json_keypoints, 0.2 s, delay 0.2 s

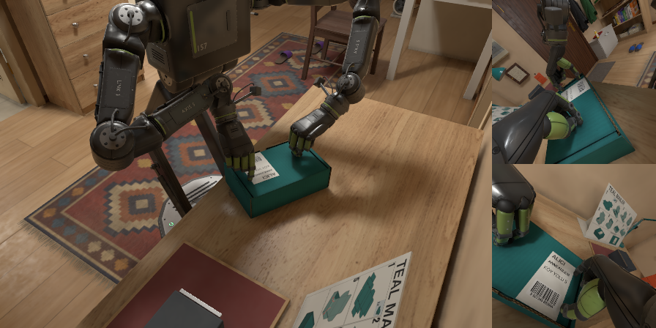R 373 -130 87, 3 -1 -100, 96 -26 3, 40, tips 15 10 125, 15 85 125, 7 44 74, -10 40 66, -21 39 60. L 422 27 84, -5 -23 -97, 22 95 -23, 0, tips 16 -57 118, 24 -46 122, 5 -43 120, -10 -42 59, -22 -40 54. Base. Camera 936 -593 752, -57 48 -67, 66 75 -3
{"right": {"points": [369.8, -128.8, 207.4, 344.7, -122.0, 86.6, 402.2, -137.6, 88.4], "thumb": [14.7, 9.5, 124.8], "index": [14.5, 84.6, 125.5], "middle": [6.6, 43.6, 74.4], "ring": [-9.7, 40.1, 65.9], "little": [-21.4, 39.3, 59.7]}, "left": {"points": [428.0, 54.3, 201.2, 424.2, 36.6, 82.1, 419.7, 17.7, 86.7], "thumb": [16.0, -57.0, 118.1], "index": [24.4, -46.2, 122.3], "middle": [4.8, -42.9, 120.1], "ring": [-9.6, -41.5, 59.0], "little": [-21.5, -40.3, 53.6]}, "base": [0.0, 0.0, 0.000]}

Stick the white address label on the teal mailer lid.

{"right": {"points": [376.4, -118.9, 206.1, 361.1, -114.0, 85.4, 401.2, -124.6, 87.0], "thumb": [16.0, 22.6, 123.6], "index": [16.6, 69.5, 124.6], "middle": [6.6, 43.7, 71.4], "ring": [-9.7, 40.1, 62.9], "little": [-20.4, 39.3, 56.7]}, "left": {"points": [427.2, 54.0, 195.4, 423.3, 36.7, 76.3, 418.8, 17.8, 80.9], "thumb": [11.0, -43.0, 123.1], "index": [27.5, -50.8, 124.9], "middle": [3.8, -50.9, 124.1], "ring": [-9.6, -41.5, 60.5], "little": [-21.2, -40.3, 53.8]}}
